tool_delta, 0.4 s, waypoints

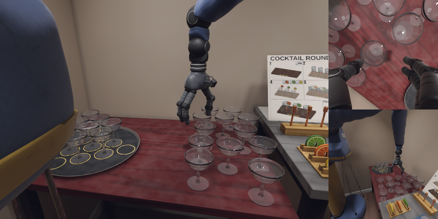R 124 289 734, 0 100 0, -84 0 -55, 104, tips 0 -64 177, 15 62 179, -15 62 178. Camera 446, -1 34 94, 100 3 0

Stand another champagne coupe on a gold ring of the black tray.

R516468515500499504501t500499500i500501500m500500500
